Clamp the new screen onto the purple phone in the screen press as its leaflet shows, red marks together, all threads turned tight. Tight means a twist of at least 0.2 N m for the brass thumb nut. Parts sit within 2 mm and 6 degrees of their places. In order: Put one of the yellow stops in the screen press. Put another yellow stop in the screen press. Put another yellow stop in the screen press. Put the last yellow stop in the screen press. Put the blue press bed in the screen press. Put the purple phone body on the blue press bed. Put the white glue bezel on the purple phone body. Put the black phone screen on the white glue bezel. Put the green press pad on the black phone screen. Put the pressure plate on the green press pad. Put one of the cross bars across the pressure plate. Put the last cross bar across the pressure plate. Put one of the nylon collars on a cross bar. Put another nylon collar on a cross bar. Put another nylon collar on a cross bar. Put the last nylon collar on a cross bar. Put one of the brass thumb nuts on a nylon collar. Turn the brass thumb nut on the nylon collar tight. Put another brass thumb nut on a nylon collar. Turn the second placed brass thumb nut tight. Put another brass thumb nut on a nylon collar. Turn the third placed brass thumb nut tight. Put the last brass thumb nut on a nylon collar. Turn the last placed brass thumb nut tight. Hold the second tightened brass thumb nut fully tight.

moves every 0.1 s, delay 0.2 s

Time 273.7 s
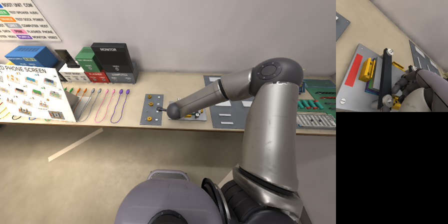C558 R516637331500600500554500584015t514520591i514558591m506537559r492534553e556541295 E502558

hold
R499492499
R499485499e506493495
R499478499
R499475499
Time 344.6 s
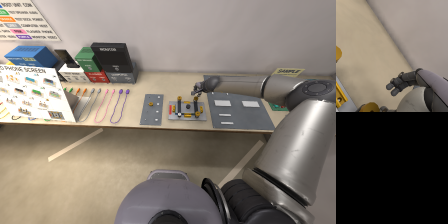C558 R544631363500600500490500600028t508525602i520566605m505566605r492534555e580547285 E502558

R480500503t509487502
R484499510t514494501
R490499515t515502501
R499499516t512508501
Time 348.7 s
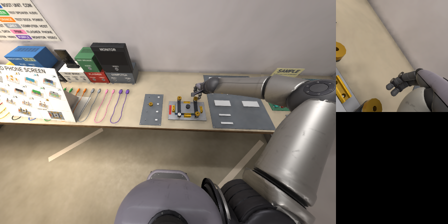C558 R543632361500600500490500599042t507511604i520566605m505566605r492534555e579547285 E502558

R489500511t504502500
R494499514t501505500
R501499515t498508500
R507499513t497509500
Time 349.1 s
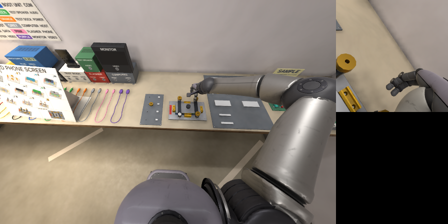C558 R538632362500600500490500599050t515503605i520566605m505566605r492534555e577547287 E502558

R513499509t495510500
R517500504t493510499
R519500497t490508499
R518500491
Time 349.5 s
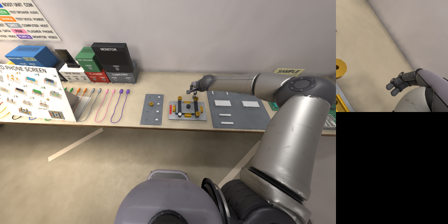C558 R539632366500600500490500599045t520508605i520566605m505566605r492534555e575548289 E502558

R513500486t487500500
R505501482t488495500e513500490
R495501482t492491500
R489500484t500493501i500496500m500496500
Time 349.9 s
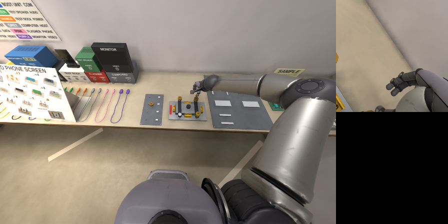C558 R544631365500600500490500600031t513523603i520566605m505566605r492534555e578547286 E502558

R489501482t506499501i500498500m500498499
R492502479t509503501i499496500m500496499r500500498
R494502480t509491503i500499500m501499500r500500501
R494501485t510484504i500499500r500500501
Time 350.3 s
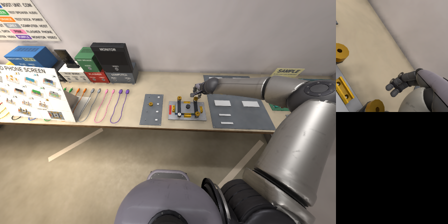C558 R543632361501600500490500599026t502525601i520564605m505564605r492534555e580547284 E502558

Rt512478505
Rt514475505
Rt510491501
Rt502502500
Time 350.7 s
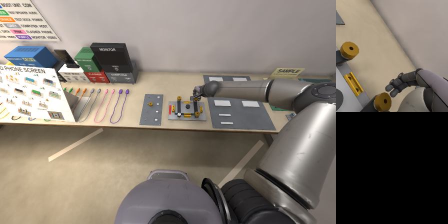C558 R541632357500600500489500599031t507519604i520563605m506563605r492534555e581547283 E502558

Rt498506500
hold
Rt498503500
Rt499504500i500496500m500496500
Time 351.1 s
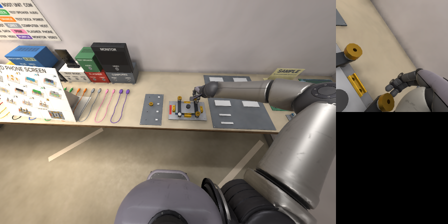C558 R542632356500600500490500599037t515513605i520563605m506563605r492534556e582547283 E502558

R499499499t500506500i500495500m500495500
Ri500495500m500495500
R499499498t500505500i500495500m500495500
Rt500505500i500495500m500495500
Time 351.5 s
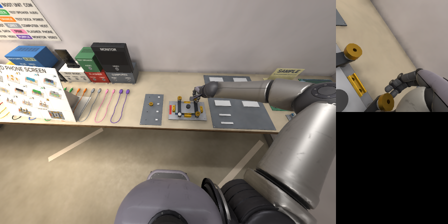C558 R542632356500600500490500599029t513518605i520560605m506560605r492534556e582547283 E502558

Rt500505500i500495500m499500500
Rt500504499i500498500m499497499
Rt501514496i499494498m499492497r500500498
Rt502522492i498489496m500487495
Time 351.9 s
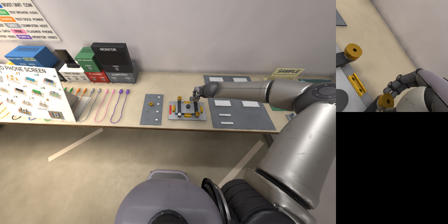C558 R542632356500600500490500599022t513522605i520555606m505558606r492534556e582547283 E502558

Rt502524490i498487495m500486494r500500497
Rt502525490i498486495m500486494
Ri498487496r500500498
Rr500500498
Rr500500498
R499499499500502500500
R499499499500514500500r500500498
R499499499500529500500
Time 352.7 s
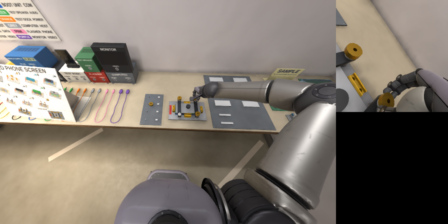C558 R542632356500600500490500599018t513524604i520555605m506556605r492534551e582547283 E502558

R499499499500540500500
R499499499501543500500r500501498
R500499499501533500500
Rt509524491m498484494
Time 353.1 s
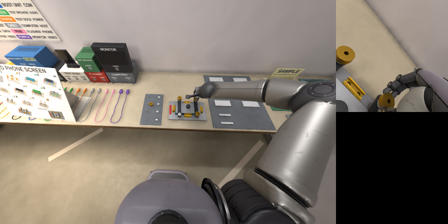C558 R541632356500600499513501599018t510525604i521554605m506557605r492534549e580547285 E502558

hold
Rt513524491r500501499
hold
hold
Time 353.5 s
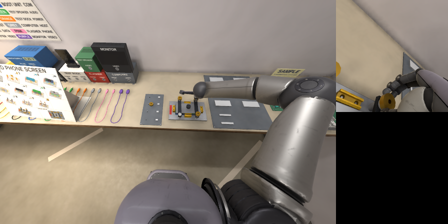C558 R541632356500600501540500592017t506525604i521553605m505557606r492535547e576547288 E502558

R501499499499487499500e509501494
R501499499500475499500t510519494i497491497m500488496
R501499499500474500500t503507499i499497499m500496499
R501499499500480500500t498500500i500501500m500501500
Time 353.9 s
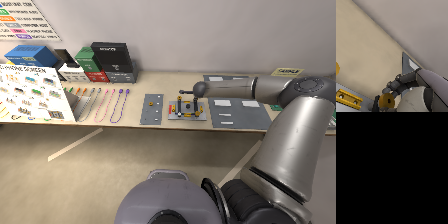C558 R542632356500600500538500592018t508525604i521553605m504557605r492536547e577547288 E502558

R500499499500489500500t497499500i500501500m500503500
R500499499500493500500t498498499i500502500m500504500
Rt499496499i500503500m500505500
Rt502490500i500510500m500507500r500499504
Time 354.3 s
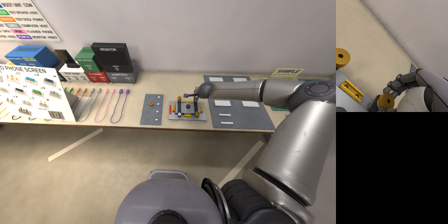C558 R542632356500600500516500599022t509522605i521556605m504558606r492536547e580548285 E502558

Rt503492500i499509499m501504499r500498506
Ri499505500m501502500r500499507
Rt502499500
Rr500500503
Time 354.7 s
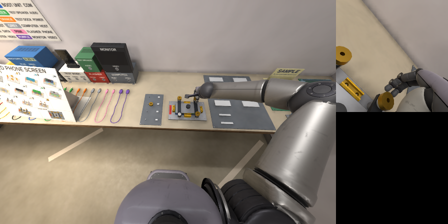C558 R542632356500600500512500599037t510515604i521564605m505565605r492534550e581548284 E502558

R499499499500498499500t502504500i500499500m500499500
R498499499500494499500t502510499i499496499m500495499r499500500
R498499499500493500500t501504500i500497500m500497499r500500501
Rt501509498i499494499m500494498r500500499
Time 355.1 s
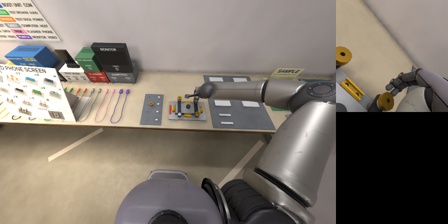C558 R542632356500600500512500599038t512514604i520565606m505565606r492534555e581548284 E502558

R499499500500497500500t500496500i500501500m500501500r500500501
Rt499495501m500502501
R499499500
hold
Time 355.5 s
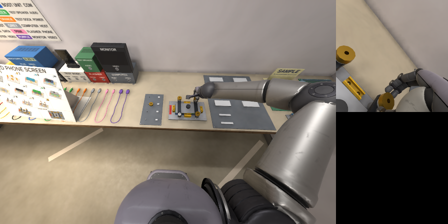C558 R542632356500600500506500600025t513522603i519560605m505560604r492534555e581547284 E502558

Rt500504500i500497500m500496500
Rt500506500i500496500m500495500
Rt500506500m500495500
Rt500505500i500496500m500495500
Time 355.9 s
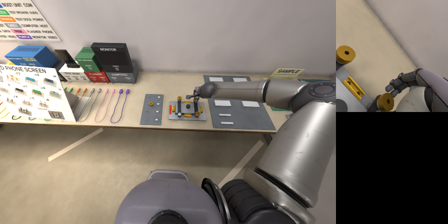C558 R542632356500600500505500600030t512518605i520561605m505561605r491534556e581547284 E502558

R499500499t500504500i500496500m500499500
Rt500499500
Ri500496500
Rt501506499i500499500m500496499
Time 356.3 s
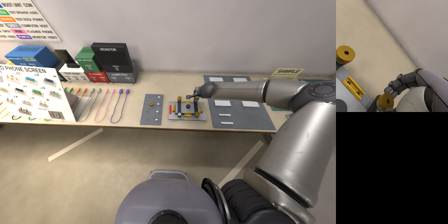C558 R542632356500600500505500600023t512522605i520557605m505558606r491534556e581547284 E502558

Rt502516495i499494498m500491497r500500498
Rt502523492i499491497m499488495
Ri499490497r500500497
Rt502521493m499488496
Ri498489497m500488496r500500498
Rt502522492r500500498
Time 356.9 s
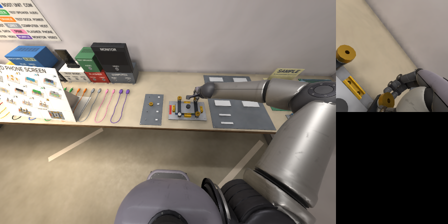C558 R542632356500600500505500600019t513524604i520555605m505556605r491534553e581547284 E502558

R499499499500503500500m500488495r500500498
R499499499500515500500t502523491r500500498
R499499499500529500500t502524491r500500498
R499499499500540500500i498489496m500487495r500501498e481501515
R500499500500543500500
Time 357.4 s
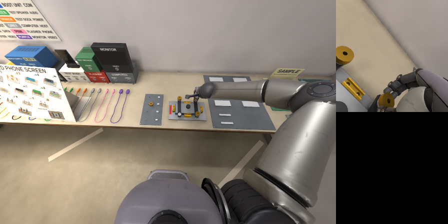C558 R541632356500600500513500599019t512524604i520555605m505556605r491534550e581547284 E502558

R500499499500533499500
Rt510524491m499486494r500501498
hold
R502499498500503500500t513523491i498491497
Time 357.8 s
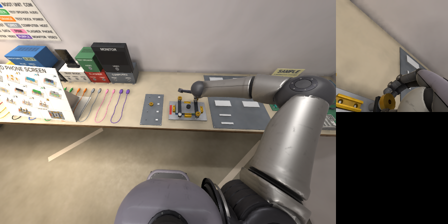C558 R542632356500600500551500586018t505525603i520553604m506557606r491535548e575548289 E502558

hold
Rt514524491m499485494
R501499498500493500500
R501499498500480500500
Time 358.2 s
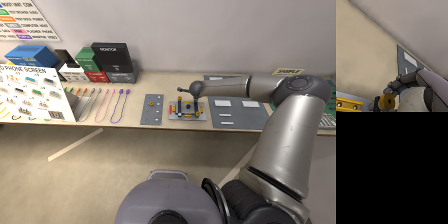C558 R541632356500600500554500584018t506525603i520554604m506557605r491536547e573548290 E502558

R501499498500474500500t507513497i499495499m499492498
R501499498500478500500t499500500i500499500m500500501
R500499499500485500500t497499500i500501500m500502500
R500499499t497498499i500502499m500503499
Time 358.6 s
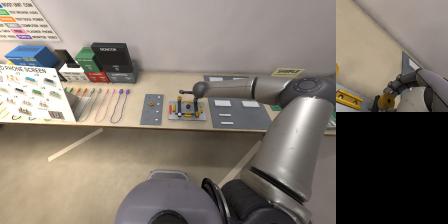C558 R542632356500600500538500593019t510524604i521555605m505557606r491536547e576548288 E502558

R500499499500495500500t498497499i500503499m500504499
Rt501491500i500508500m500508500r500499502
Rt503492501i499510501m500505500r500499504
Rt504494501i499506501r500500505
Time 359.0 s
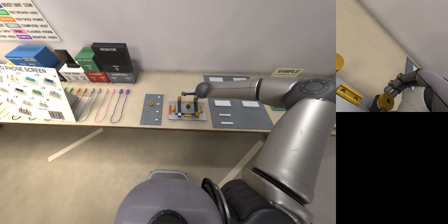C558 R542632356500600500529500596026t507521604i521558604m505561605r491536547e578547286 E502558

Rt504498500i499501500r500499505
Ri500499500r500499504
R498498499t502499500i500501500m500501500r500499503
R493489499500499500500e501497498
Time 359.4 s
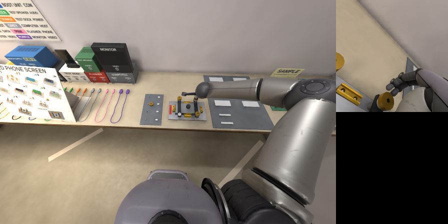C558 R542632356500600500528500596038t511514604i520565605m505565605r491534553e578547286 E502558

R486480499500498500500r500500501
R468481499500496500500t500499500r500500501
R451488499500495499500
R438496498500493499500
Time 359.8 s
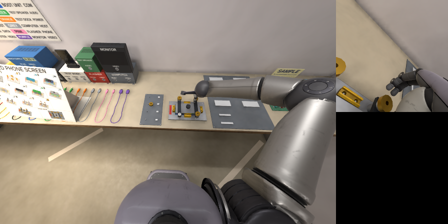C558 R539629356500600500527500596040t513513604i520566605m506566605r491534555e578547286 E502558

R432500498500493500500
R431501498500493500500e460504521
R431501498500492500500
R431501498500492500500
